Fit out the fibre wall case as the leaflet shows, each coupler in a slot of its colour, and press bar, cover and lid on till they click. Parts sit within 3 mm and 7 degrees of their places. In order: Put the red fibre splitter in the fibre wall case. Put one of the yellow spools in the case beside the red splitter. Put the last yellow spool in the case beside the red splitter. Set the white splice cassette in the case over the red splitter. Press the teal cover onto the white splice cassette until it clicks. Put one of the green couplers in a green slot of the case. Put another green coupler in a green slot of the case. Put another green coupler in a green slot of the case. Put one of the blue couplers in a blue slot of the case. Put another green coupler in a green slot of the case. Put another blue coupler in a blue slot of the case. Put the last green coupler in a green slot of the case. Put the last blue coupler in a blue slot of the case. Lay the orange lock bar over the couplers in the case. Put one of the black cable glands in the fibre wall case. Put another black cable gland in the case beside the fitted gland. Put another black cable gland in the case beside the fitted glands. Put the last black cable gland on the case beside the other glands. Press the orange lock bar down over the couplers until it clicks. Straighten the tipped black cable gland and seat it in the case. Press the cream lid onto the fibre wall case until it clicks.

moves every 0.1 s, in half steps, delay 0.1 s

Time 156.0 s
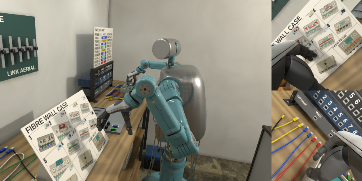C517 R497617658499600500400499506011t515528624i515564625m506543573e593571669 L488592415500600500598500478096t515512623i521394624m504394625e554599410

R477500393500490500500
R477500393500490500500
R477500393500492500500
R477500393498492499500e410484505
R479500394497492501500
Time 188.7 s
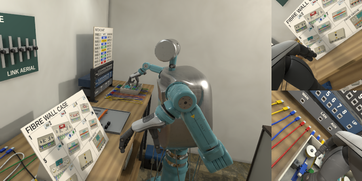C517 R503622678498600501402498518032t515515624i515579626m506544574e593584647 L512592386500600500600500498096t515512623i521394624m504394625e578599394

Rt500484501i503515501m499509532
Rt500478499i505522499m498537546
Rt500480498m498559537
Ri503511498m499552518
Rm500526502
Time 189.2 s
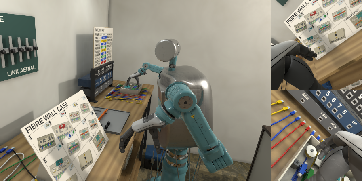C517 R503623678498600501402498518090t515491624i520603625m504588626e593584647 L512592386500600500600500498096t515512623i521394624m504394625e578599394

Rm500510499
hold
hold
hold
R491486482t500510502i500495501m500495500
R481474463t500515502i500489501m500489500
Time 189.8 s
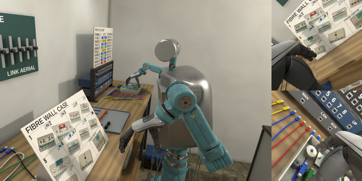C517 R503622678498600500402498518096t515488623i521604625m504606626e593584647 L512592386500600500600500498096t515512623i521394624m504394625e578599394

R471474440t500515501i501490500m500489500e493494505
R463484420t500510500i501494499m500489500e487494507
R456490407t500508499i500493499m500488500e477496510
R453492401498498499500t500510500i500490500m500488500
R452496398t500511500i500489500m500488500
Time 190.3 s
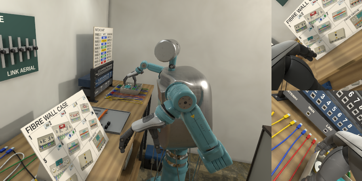C517 R495618661498600501402498518069t515507625i521590626m504590626e590583649 L512592386500600500600500498096t515512623i521394624m504394625e578599394

R453500396t500511500i500489500m500488500
R454500397t500509500i500489500m500488500
R454500397t500509500i500488500m500488500e427480518
R456500398t500508500i500494500m500494500e418476518
R456498398t500504500i500494500m500496500e408470513
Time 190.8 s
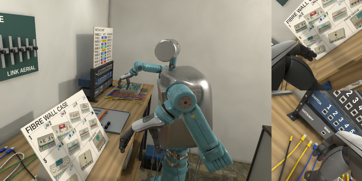C517 R483617634499600500402498518035t515522625i521572626m504571626e576577654 L512592386500600500600500498096t515512623i521394624m504394625e578599394

R460500396t500501499i500497499
R460500396500500500500t501506499i500493499m500496499
R462500395t500501500i500499500m500499500
R463500393498500499500
R466500392m500501500e376460465
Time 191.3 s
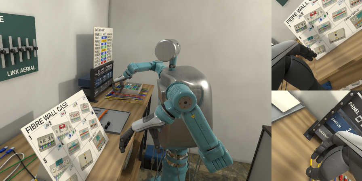C517 R472617607499600501402499518021t515529624i521564625m504565625e548568655 L512592386500600500600500498096t515512623i521394624m504394625e578599394

R469500391e378458452
R471500392
R473500391
R473500391
R476500390e404482412
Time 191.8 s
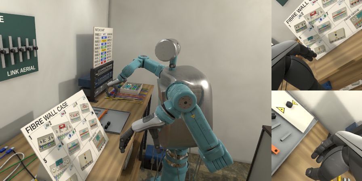C517 R464617576499600500402499518024t515527625i521566625m504566625e512558637 L512592386500600500600500498096t515512623i521394624m504394625e578599394

R476502390e414482405
R476504390e425486402
R478508391
R479512394501498498500
R479520406
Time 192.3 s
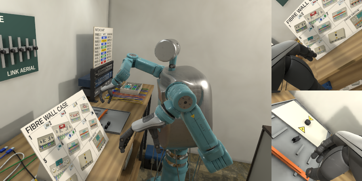C517 R458618550499600500402499518024t515527625i521566626m504566625e495556617 L512592386500600500600500498096t515512623i521394624m504394625e578599394

R483528424498500499500
R490534450
R494536472e489516469
R497524489
hold
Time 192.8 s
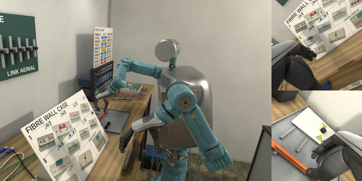C517 R455625532501600500402501518024t515527625i521566626m504566625e487561599 L512592386500600500600500498096t515512623i521394624m504394625e578599394

hold
hold
hold
R500518500
R502534501
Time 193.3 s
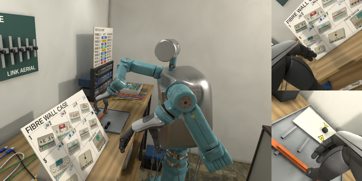C517 R454628532500600500402500517024t515527625i521566626m504566625e487562599 L512592386500600500600500498096t515512623i521394624m504394625e578599394

R502538501
R500530500
R500518500
hold
hold
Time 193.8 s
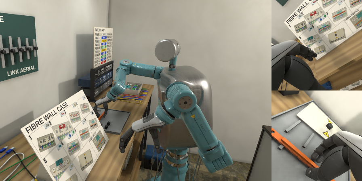C517 R455634532500600500402500517024t515527625i521566626m504566625e487566598 L512592386500600500600500498096t515512623i521394624m504394625e578599394

Rt500504500i500497500m500497500
Rt500506500i500495500m500495500
Rt500506500i500494500m500495500
Rt500505500i500494500m500495500
Rt500505500i500494500m500495500
Rt500505500i500494500m500495500
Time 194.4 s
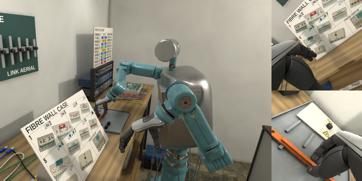C517 R455634532500600500402500517011t515534625i521559626m504560625e487566598 L512592386500600500600500498096t515512623i521394624m504394625e578599394

Rt500501500i500499500m500495500
Rt500502499i500497499m500499500
Rt501509497i499494497m500498498
Rm500499499
Ri500495499m500498499
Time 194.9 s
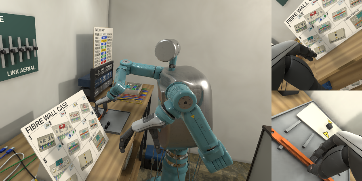C517 R455634532500600500402500517005t515536624i521555625m504557625e487566598 L512592386500600500600500498096t515512623i521394624m504394625e578599394

hold
Rt501509497i500494498
Rt501510497m501497499
hold
Rt501512496i499493497
R500490500
